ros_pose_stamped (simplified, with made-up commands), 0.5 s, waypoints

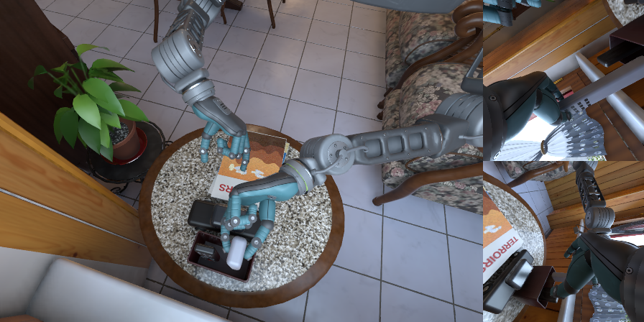R 489 -237 684, 62 7 -78, -6 100 4, 50, tips 15 3 124, 15 91 126, 6 44 74, -10 41 65. L 655 -150 739, 99 2 -10, -2 100 -2, 9, tips 15 -31 124, 16 -65 125, 6 -45 63, -10 -43 55. Base. Camera 703 -138 1135, -44 -12 -89, -30 95 2
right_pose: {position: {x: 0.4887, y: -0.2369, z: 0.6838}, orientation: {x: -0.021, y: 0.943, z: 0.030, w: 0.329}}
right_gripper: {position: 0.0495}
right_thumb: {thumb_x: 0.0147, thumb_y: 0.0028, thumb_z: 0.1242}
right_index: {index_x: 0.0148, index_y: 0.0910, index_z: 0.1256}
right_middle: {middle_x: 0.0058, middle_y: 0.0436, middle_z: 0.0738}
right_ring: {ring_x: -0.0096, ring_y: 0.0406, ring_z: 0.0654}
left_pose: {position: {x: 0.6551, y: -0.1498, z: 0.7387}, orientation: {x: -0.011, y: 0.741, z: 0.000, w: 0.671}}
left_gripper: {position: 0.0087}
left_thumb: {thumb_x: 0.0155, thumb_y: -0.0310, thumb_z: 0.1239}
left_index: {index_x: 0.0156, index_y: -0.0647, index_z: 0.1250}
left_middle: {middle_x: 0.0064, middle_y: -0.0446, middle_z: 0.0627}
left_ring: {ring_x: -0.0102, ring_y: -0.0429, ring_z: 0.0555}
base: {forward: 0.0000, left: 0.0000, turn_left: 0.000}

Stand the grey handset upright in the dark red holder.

right_pose: {position: {x: 0.4890, y: -0.2364, z: 0.6839}, orientation: {x: -0.021, y: 0.943, z: 0.030, w: 0.330}}
right_gripper: {position: 0.0494}
right_thumb: {thumb_x: 0.0140, thumb_y: 0.0021, thumb_z: 0.1241}
right_index: {index_x: 0.0149, index_y: 0.0915, index_z: 0.1252}
right_middle: {middle_x: 0.0058, middle_y: 0.0436, middle_z: 0.0740}
right_ring: {ring_x: -0.0096, ring_y: 0.0406, ring_z: 0.0655}
left_pose: {position: {x: 0.6546, y: -0.1507, z: 0.6519}, orientation: {x: -0.012, y: 0.740, z: 0.000, w: 0.672}}
left_gripper: {position: 0.0000}
left_thumb: {thumb_x: 0.0164, thumb_y: -0.0447, thumb_z: 0.1198}
left_index: {index_x: 0.0174, index_y: -0.0515, index_z: 0.1208}
left_middle: {middle_x: 0.0063, middle_y: -0.0441, middle_z: 0.0630}
left_ring: {ring_x: -0.0102, ring_y: -0.0425, ring_z: 0.0558}
